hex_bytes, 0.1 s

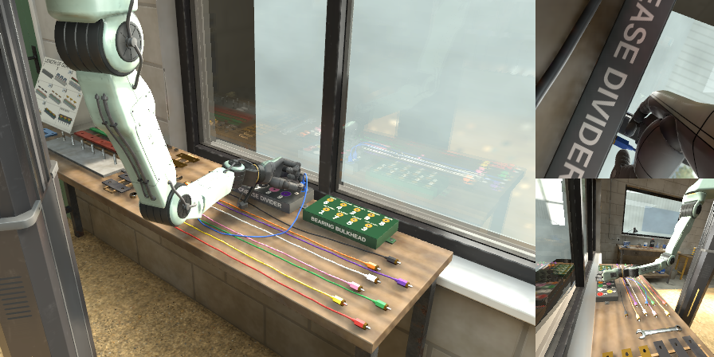R 118 684 1376, 96 28 -8, 9 -1 100, 13, tips 22 34 129, 23 79 130, 8 52 87, -14 50 76. Base. Camera 742, 0 44 90, 100 0 0

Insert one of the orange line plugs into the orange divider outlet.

8028077EE800800800E49800800800800800800800800800800800800800800800
